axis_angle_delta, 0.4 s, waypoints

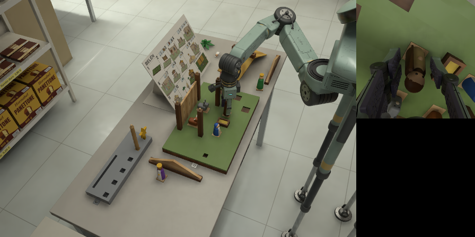R 566 89 74, 0 0 -100, -50 87 0, 42. Base. Camera 247 1063 1142, 34 -58 -74, -89 -44 -7

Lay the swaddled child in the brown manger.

position: -1.8 -2.8 2.6; rotation: 0.00 -0.02 1.00 6.8; gripper: 4.2
base: 0.0 0.0 0.0
